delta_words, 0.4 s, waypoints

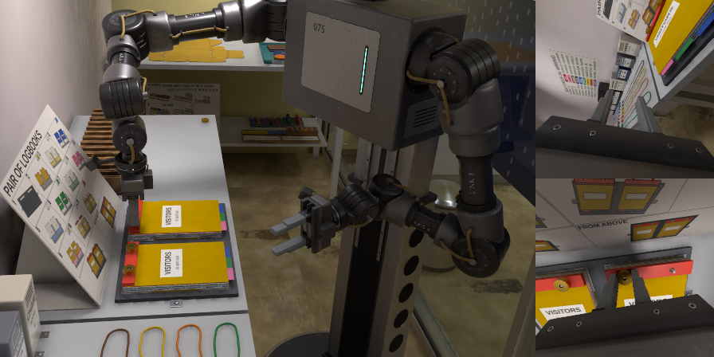R -272 713 1168, 0 100 0, -23 0 97, 24. L 52 647 995, -82 10 -57, 8 100 5, 40. Base. Camera 1616, 2 46 89, 100 -5 0

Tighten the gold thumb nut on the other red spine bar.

R right 0 cw 52 close 12 L right 0 tipaway 0 B500500500
